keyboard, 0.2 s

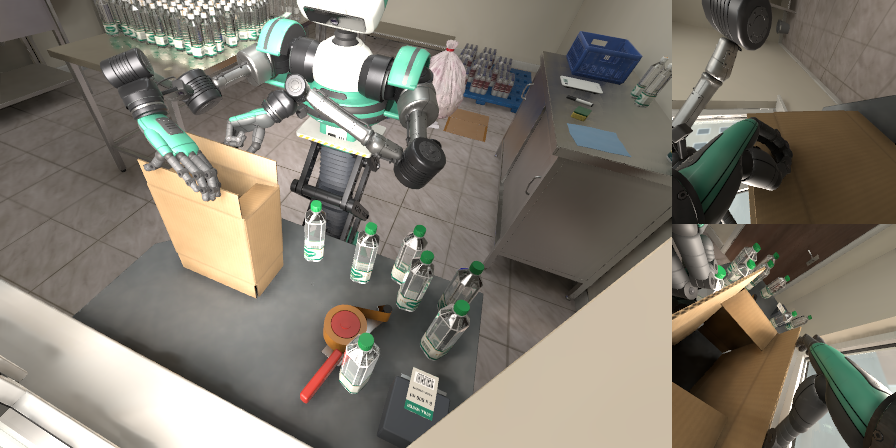R -278 432 502, -15 94 -31, 92 1 -40, 96, tips 15 -37 106, 18 131 106, 4 131 108, -13 131 105, -31 125 83. L -198 468 650, -22 75 -63, 94 0 -33, 0, tips 16 -46 119, 22 -55 123, 6 -54 122, -10 -40 63, -21 -39 57. Base. Camera 792, 6 72 70, 100 -8 0

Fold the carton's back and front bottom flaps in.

R> d7 f8 w16 i2 l1 L> a1 thumb -2 22 9 index 3 -11 3 middle 0 -11 5 ring 0 0 2 little 0 0 3
